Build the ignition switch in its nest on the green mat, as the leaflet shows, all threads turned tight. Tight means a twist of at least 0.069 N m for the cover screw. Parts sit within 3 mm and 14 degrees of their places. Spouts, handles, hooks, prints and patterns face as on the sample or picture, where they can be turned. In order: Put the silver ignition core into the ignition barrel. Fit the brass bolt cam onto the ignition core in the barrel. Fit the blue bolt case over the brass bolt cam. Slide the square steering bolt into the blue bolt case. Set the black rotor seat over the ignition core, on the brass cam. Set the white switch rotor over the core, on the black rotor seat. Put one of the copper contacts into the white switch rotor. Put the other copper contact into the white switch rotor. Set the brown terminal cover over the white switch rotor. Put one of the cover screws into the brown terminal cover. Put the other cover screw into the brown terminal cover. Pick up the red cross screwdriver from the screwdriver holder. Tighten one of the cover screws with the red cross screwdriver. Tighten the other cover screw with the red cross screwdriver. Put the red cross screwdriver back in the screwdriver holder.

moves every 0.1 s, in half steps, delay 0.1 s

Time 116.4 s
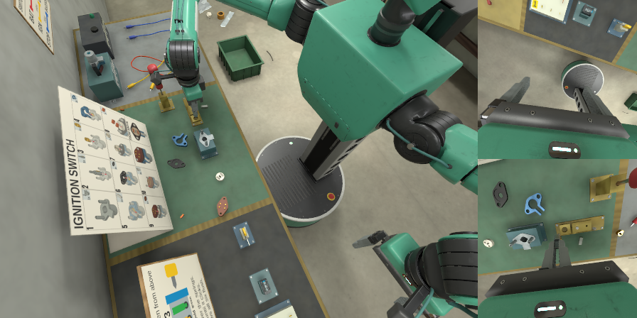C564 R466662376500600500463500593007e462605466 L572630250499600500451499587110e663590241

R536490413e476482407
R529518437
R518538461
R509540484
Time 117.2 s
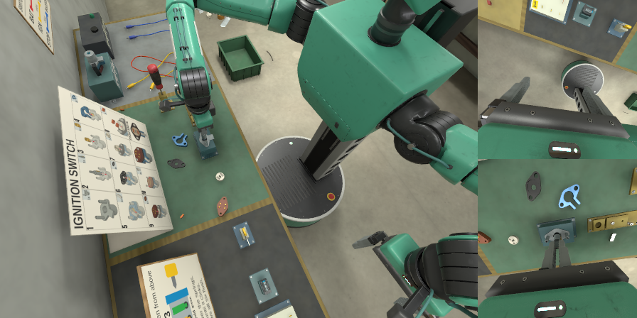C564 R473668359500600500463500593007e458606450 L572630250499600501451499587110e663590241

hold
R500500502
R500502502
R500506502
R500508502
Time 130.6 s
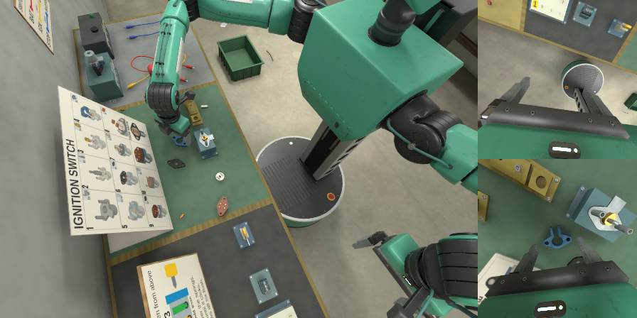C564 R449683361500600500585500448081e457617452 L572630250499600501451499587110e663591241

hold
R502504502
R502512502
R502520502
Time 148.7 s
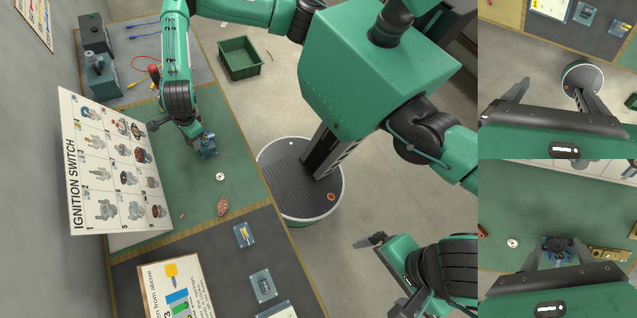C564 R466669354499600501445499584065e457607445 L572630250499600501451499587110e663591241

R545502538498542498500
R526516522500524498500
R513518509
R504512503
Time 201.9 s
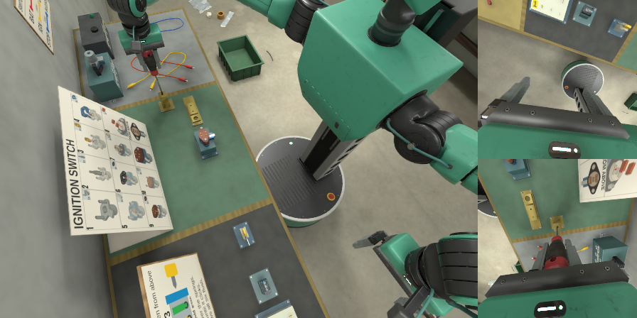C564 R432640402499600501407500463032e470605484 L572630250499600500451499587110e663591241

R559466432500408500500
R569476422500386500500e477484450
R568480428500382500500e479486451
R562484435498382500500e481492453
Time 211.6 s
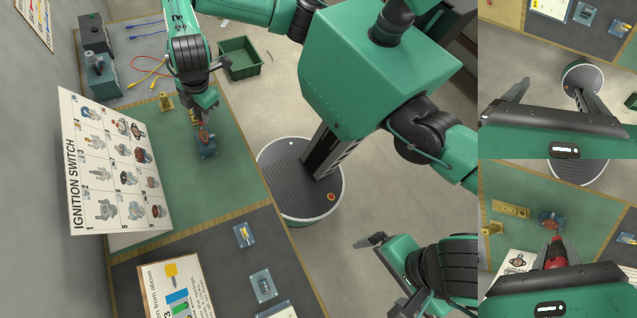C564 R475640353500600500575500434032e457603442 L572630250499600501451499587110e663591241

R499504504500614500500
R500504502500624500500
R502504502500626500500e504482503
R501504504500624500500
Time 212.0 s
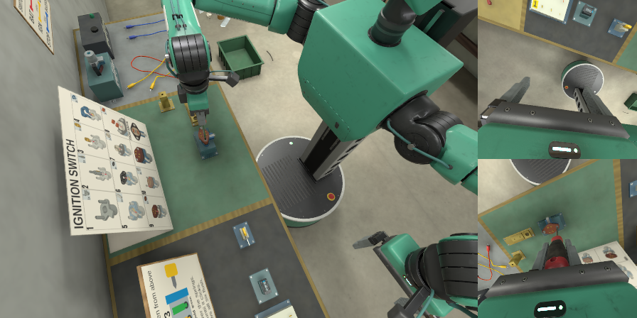C564 R475640353500600500506500400032e458601442 L572630250499600501451499587110e663590241

R499504504500624500500
R499504504500626500500e504482503
R501504504500626500500
R501504504498626500500e505480503
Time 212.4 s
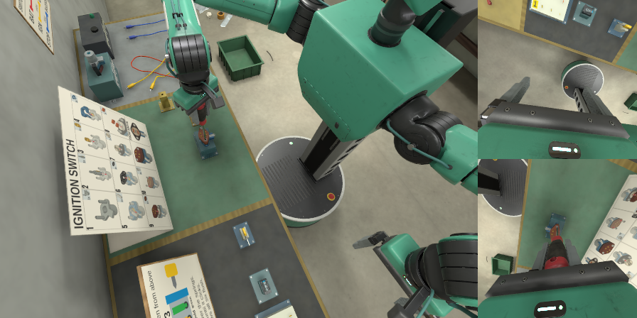C564 R475640353500600500426500433032e458597443 L572630250499600501451499587110e663590241

R501504504498624500500
R499504504498626498500e506480501
R500504502500626498500
R500504502500624500500
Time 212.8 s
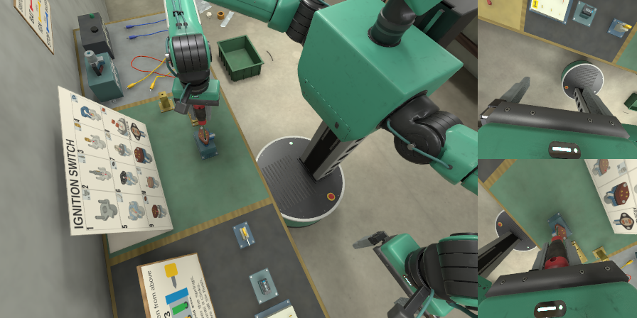C564 R475640353500600500401500516032e460592444 L572630250499600501451499587110e663590241

R502504502500626500500e506480501
R501504504498624500500
R499504504498626500500e509474504
R499504504498624500500
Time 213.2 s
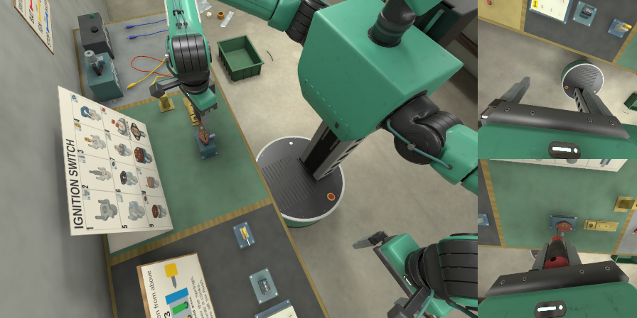C564 R475640353500600500461500592032e462586444 L572630250499600501451499587110e663590241

R500504502500626500500e508474500
R500504502500626500500
R500504502500624502500e511472498
R499504504498618502500
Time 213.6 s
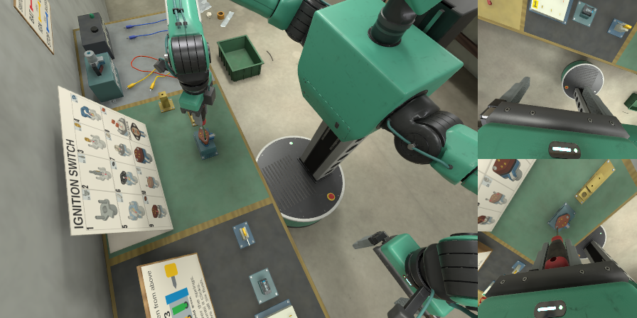C564 R475640353500600501538499593032e463582444 L572630250499600501451499587110e663590241

R499504504498576502500
hold
hold
hold
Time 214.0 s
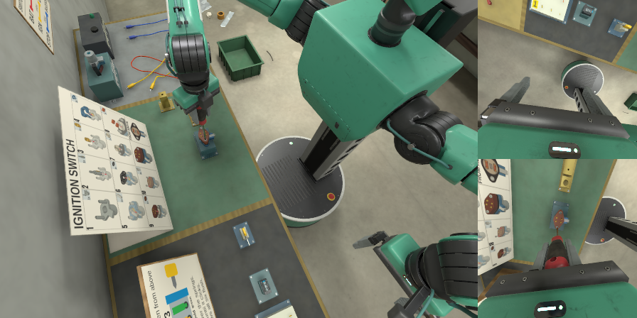C564 R475640353500600500573500568032e464579444 L572630250499600501451499587110e663590241

R499496504
R499488504500494502500
R500488502500452500500e498502498
R502492502500406500500e493516496
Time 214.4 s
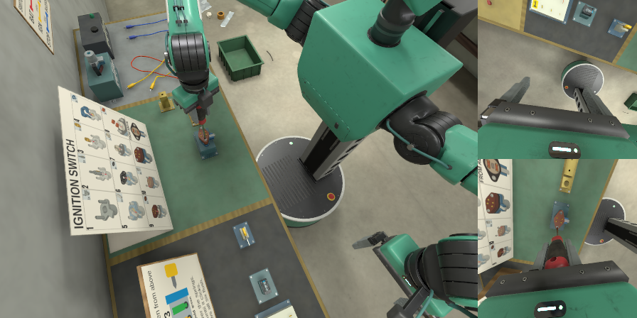C564 R475639353500600500569500572032e465579445 L571630250499600501451499587110e663590241

R502496502500384500500e488526498
R501498504500378500500
R502498502500378500500
R502498502500378500500e491526496
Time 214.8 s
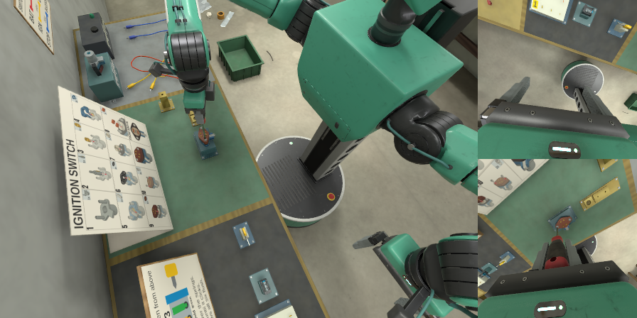C564 R475639353500600500492500600032e463583445 L572630250499600501451499587110e663590241

R502496502500378500500
R502496502500380502500e493522496
R502498502500378502500
R501498504502376500500e493522494
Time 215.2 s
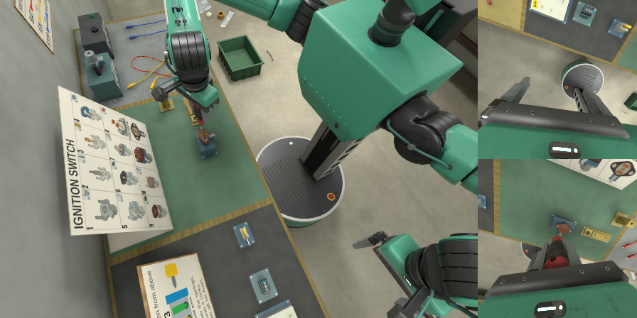C564 R475639353500600500418500557032e461589444 L572630250499600501451499587110e663591241

R501498504502378500500
R500498502500380500500e493524494
R502498502500378500500
R502498502500378502500e495520495
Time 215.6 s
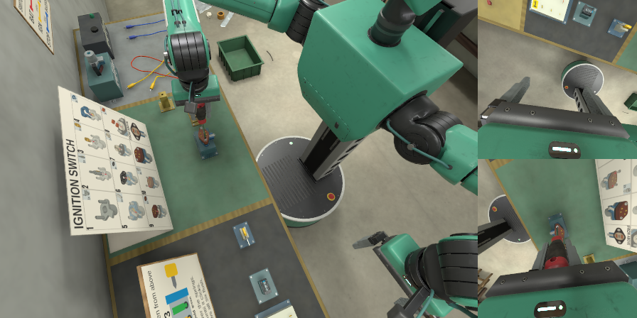C564 R475639353500600500404500471032e459594443 L572630250499600501451499587110e663591241

R502498502500378502500
R502496502500378500500e495520495
R502498502500378500500
R502498502500378500500e497516495
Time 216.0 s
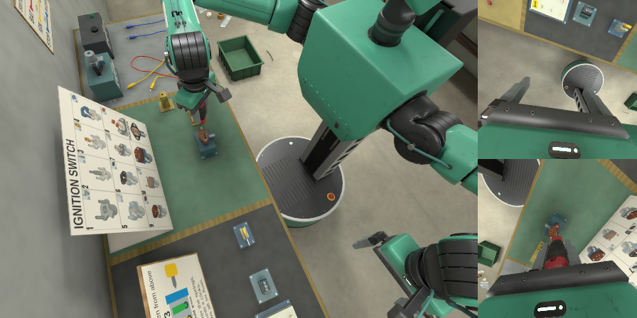C564 R475639353500600500463500407032e458598443 L572630250499600501451499587110e663591241

R501500504500378500500
R502498502500378502500
R500504502500378502500e496518497
R502512502500394500500
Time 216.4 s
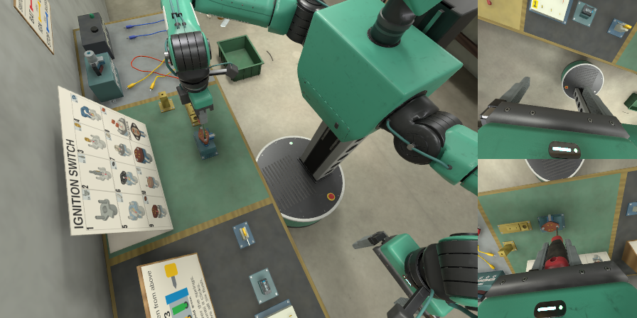C564 R475639353500600500550500413032e457602442 L572630250499600501451499587110e663591241

R502508502500478500500
R501502504500568500500
R499502504500612500500e502486500
R499502504500620500500
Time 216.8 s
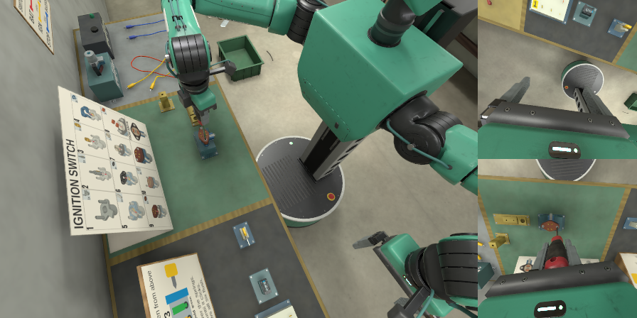C564 R475640353500600500537500407032e457603442 L572630250499600501451499587110e663590241

R502502502500622500500e504480503
R502502502500624500500
R501502504500622500500
R499502504500622500500e504482503
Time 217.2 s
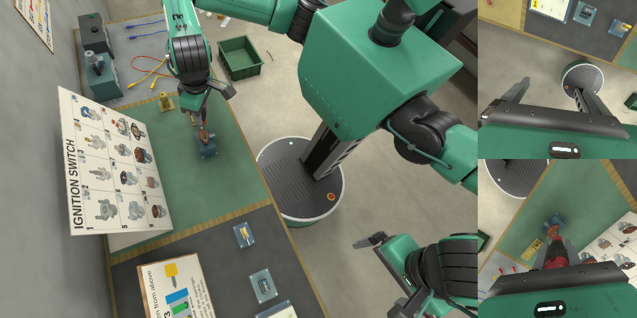C564 R475640353500600500451500413032e458599443 L572630250499600501451499587110e663591241

R499502504498622500500
R502502502498622500500e505478505
R502502502500620500500
R500502502500622500500
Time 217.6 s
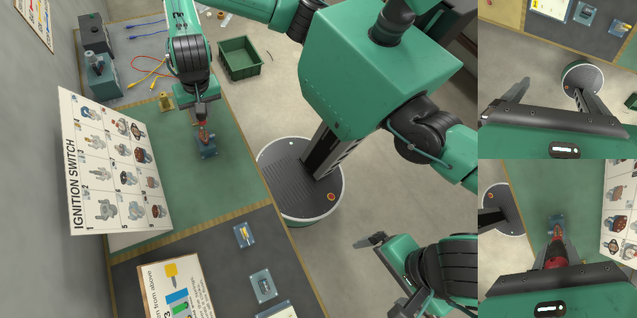C564 R475640353500600500404500473032e459596443 L572630250499600501451499587110e663591241

R500502502498622500500e505480503
R499502504498622500500
R499502504498622500500e506480501
R500502502498624500500
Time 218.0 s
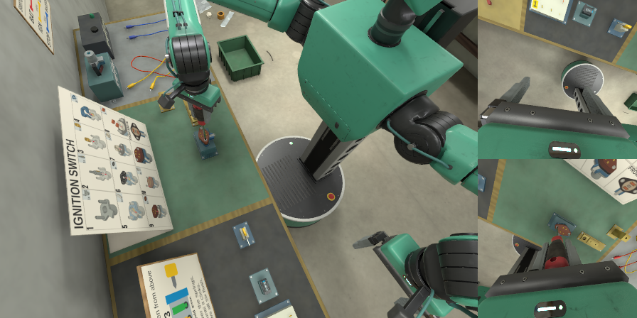C564 R475640353500600500419500559032e460591444 L572630250499600501451499587110e663590241

R500502502500622500500e508474502
R502502502500622500500
R502502502498622502500
R499502504498624502500e510474502
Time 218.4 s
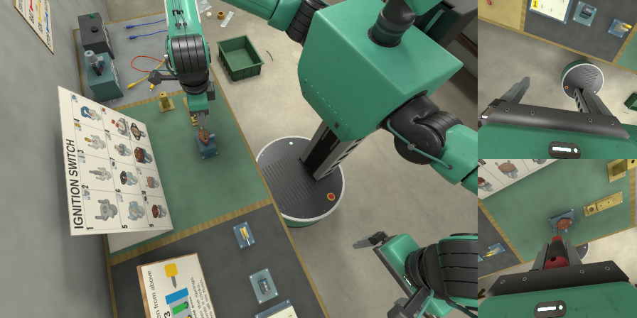C564 R475640353500600500495500600032e461586444 L572630250499600501451499587110e663590241

R499502504498622500500
R500500502500614500500
R500494502500572502500
R500486502500518502500
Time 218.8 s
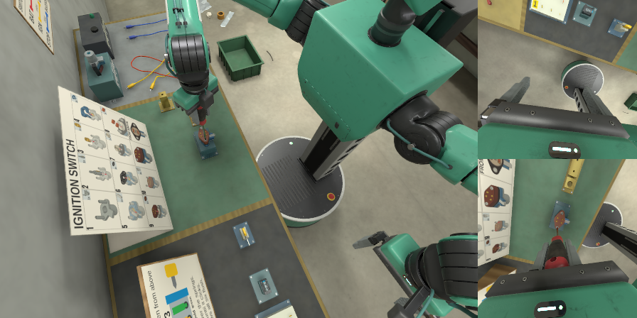C564 R475640353500600500571499571032e463581444 L572630250499600501451499587110e663590241

R501486504500454502500e500500500
R501490504500406502500e494514499
R502496502500384500500e490524498
R502498502500378500500
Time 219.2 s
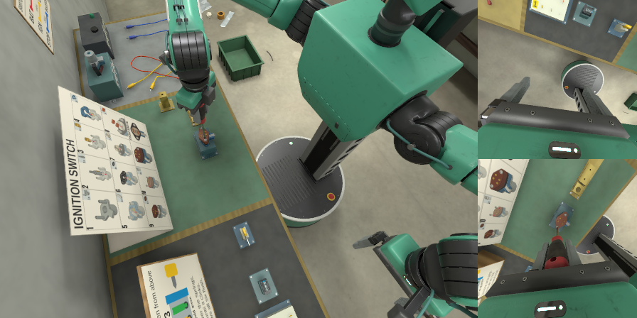C564 R475639353500600500526500597032e463583445 L572630250499600501451499587110e663591241

R502498502500378500500
R502498502502378500500e491524494
R500498502502378500500
R502498502500378500500
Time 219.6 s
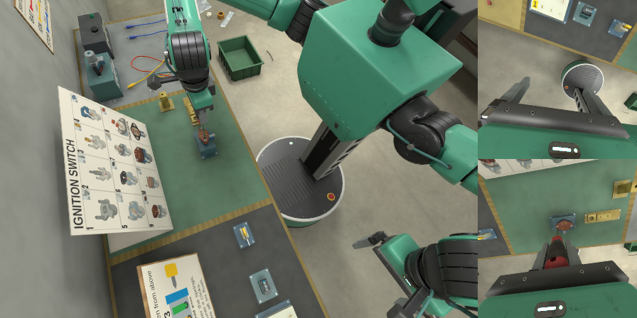C564 R475639353500600500440500580032e461589444 L572630250499600501451499587110e663591241

R502498502500380500500e493522496
R501498504500380500500
R502496502500378502500
R502498502500376502500e495520495
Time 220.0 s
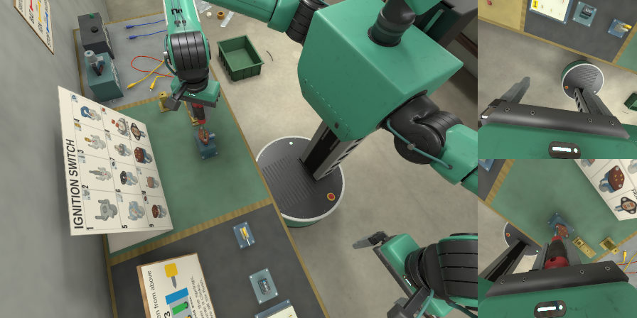C564 R475639353500600500401500515032e460592444 L572630250499600501451499587110e663590241

R502498502502378500500
R502498502502380500500
R500496502500380500500e495520495
R501498504500376500500
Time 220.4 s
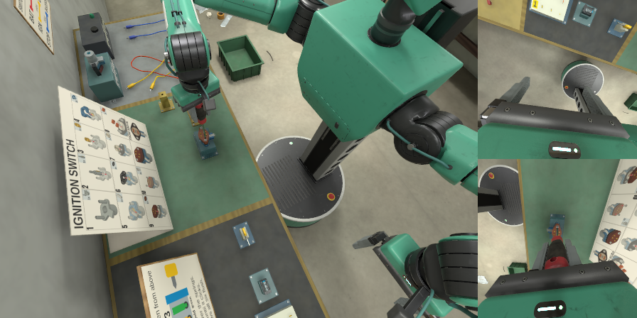C564 R475639353500600501426500432032e458597442 L572630250499600501451499587110e663591241

R501496504500376502500
R502498502500376502500e497516495
R502498502500378500500
R502500502500378500500
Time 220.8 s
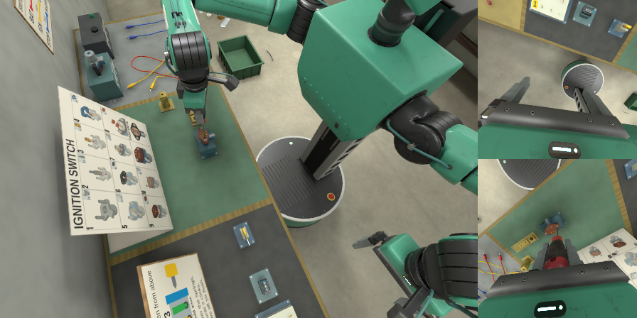C564 R475639353499600500508500400032e458601442 L572630250499600501451499587110e663591241

R502506502500380500500e496520497
R502512502500386500500
R502510502500428500500
R502502502500472500500
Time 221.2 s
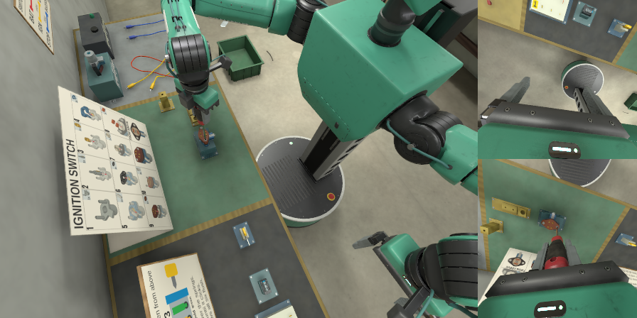C564 R475641353500600500579500438032e457605441 L572630250499600501451499587110e663591241

hold
hold
R499502504498550500500
R499502504498600500500e503486505
